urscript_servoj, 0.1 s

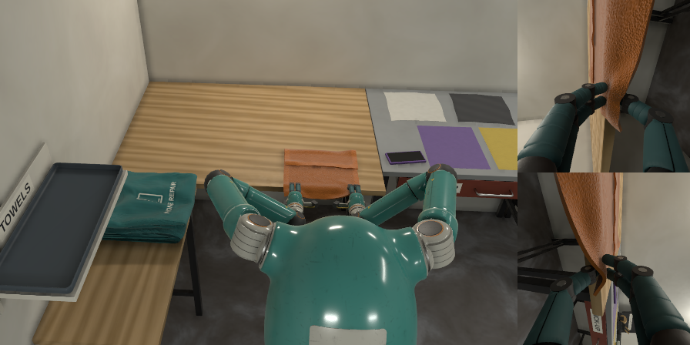R joints 107 45 -115 115 -6 -91 129, 602 -103 812, 97 1 -23, 23 1 97, 0, tips 0 -9 147, 12 6 148, -12 6 148. L joints 96 49 -104 114 -14 -89 120, 607 115 807, 98 0 -20, -20 0 -98, 9, tips 0 23 145, 12 -3 146, -12 -3 147. Torso joints 385. Base. Camera -860 172 2074, 77 4 -63, 6 -100 0
servoj([1.8740, 0.7828, -2.0103, 1.9991, -0.0993, -1.5805, 2.2507]) # right
rq_move(255) # right
set_thumb([0.000, -0.009, 0.147]) # right
set_index([0.012, 0.006, 0.148]) # right
set_middle([-0.012, 0.006, 0.148]) # right
servoj([1.6820, 0.8529, -1.8114, 1.9813, -0.2386, -1.5493, 2.0986]) # left
rq_move(236) # left
set_thumb([0.000, 0.023, 0.145]) # left
set_index([0.012, -0.003, 0.146]) # left
set_middle([-0.012, -0.003, 0.147]) # left
set_torso([0.385])
set_base([0.000, 0.000, 0.0000])

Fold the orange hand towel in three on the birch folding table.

servoj([1.8750, 0.7825, -2.0092, 1.9972, -0.0977, -1.5790, 2.2497]) # right
rq_move(254) # right
set_thumb([0.000, 0.020, 0.130]) # right
set_index([0.012, -0.016, 0.136]) # right
set_middle([-0.012, -0.016, 0.136]) # right
servoj([1.6822, 0.8532, -1.8127, 1.9799, -0.2361, -1.5453, 2.1010]) # left
rq_move(255) # left
set_thumb([0.000, -0.001, 0.135]) # left
set_index([0.012, 0.014, 0.136]) # left
set_middle([-0.012, 0.016, 0.136]) # left
